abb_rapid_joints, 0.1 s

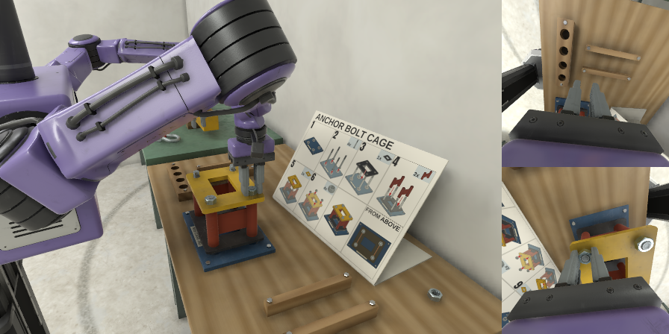R joints 124 26 55 108 94 77 143, 452 -79 163, 0 0 -100, -99 15 0, 23. L joints 127 67 58 112 -43 -106 -21, 459 306 212, 0 0 -100, 100 -9 0, 20. Torso joints 745. Base. Camera 145 -677 538, 41 80 -43, 89 -46 -1
T_ROB_R: MoveAbsJ [124.1,26.1,55.0,107.8,93.7,77.4,143.1], vmax, fine, tool0;
T_ROB_R: g_MoveTo 23.3;
T_ROB_L: MoveAbsJ [126.6,67.3,58.4,112.3,-43.0,-105.9,-20.9], vmax, fine, tool0;
T_ROB_L: g_MoveTo 20.2;
Set_torso [744.7];
Set_base [0.0,0.0,0.0];

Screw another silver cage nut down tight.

T_ROB_R: MoveAbsJ [123.7,26.5,55.3,108.0,93.1,77.6,119.3], vmax, fine, tool0;
T_ROB_R: g_MoveTo 34.3;
